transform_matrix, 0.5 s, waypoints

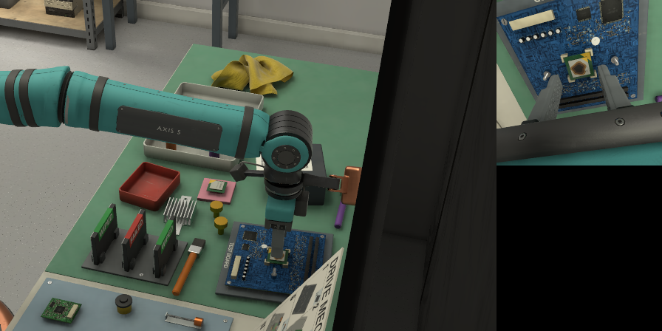R 847 173 61, 0 0 -100, -14 99 0, 48. Camera 1079 -896 1056, -21 77 -60, 96 29 3
matrix: -0.991 -0.137 -0.002 0.847 -0.137 0.991 -0.003 0.173 0.003 -0.003 -1.000 0.061; gripper: 0.048

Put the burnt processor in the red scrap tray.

matrix: -0.989 -0.146 -0.003 0.847 -0.146 0.989 -0.004 0.172 0.004 -0.003 -1.000 0.029
